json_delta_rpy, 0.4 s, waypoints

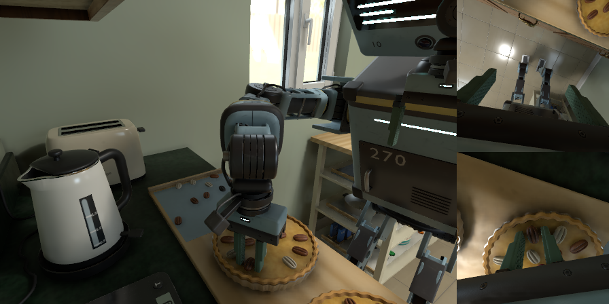R 618 -76 51, 0 -1 -100, 38 -92 1, 27. L 339 82 251, 0 0 -100, 0 -100 0, 110. Base. Camera 875 185 413, -58 -73 -37, -78 63 -1

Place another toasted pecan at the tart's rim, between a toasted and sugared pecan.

{"right": {"position": {"x": 0.5, "y": -2.0, "z": 5.4}, "grip": 0.29}, "left": {"position": {"x": 0.1, "y": 0.0, "z": 0.0}}, "base": {"forward": 0.0, "left": -0.2, "turn_left": 0.0}}
